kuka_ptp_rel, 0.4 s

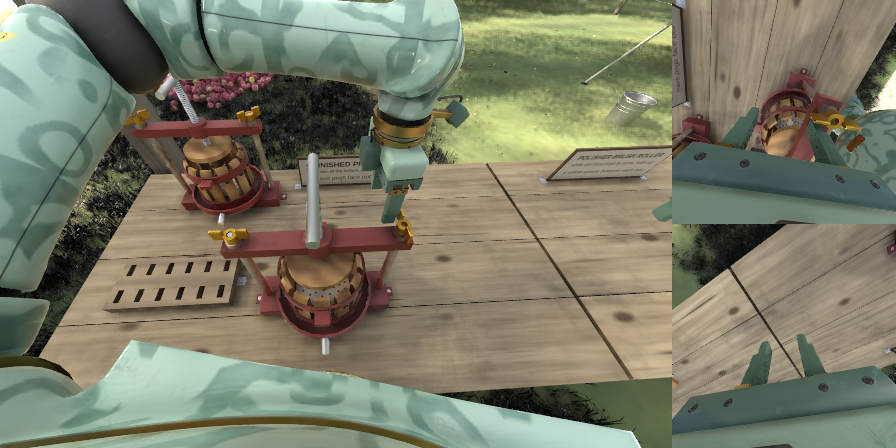R joints 91 78 -69 97 -139 135 -27, 420 -476 1124, 0 0 -100, 8 100 0, 36. L joints 111 8 -95 96 137 -103 45, 403 -27 1104, 0 0 -100, -96 -27 0, 68. Torso joints 368. Base. Head 9 54. Camera 128 11 1395, 58 9 -81, 15 -99 0

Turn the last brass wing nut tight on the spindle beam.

R: PTP_REL {A1 0.03, A2 0.01, A3 0.00, A4 0.10, A5 -0.02, A6 0.06, A7 0.05}
L: PTP_REL {A1 -0.22, A2 -7.38, A3 0.05, A4 -7.91, A5 0.56, A6 -0.19, A7 -0.43}
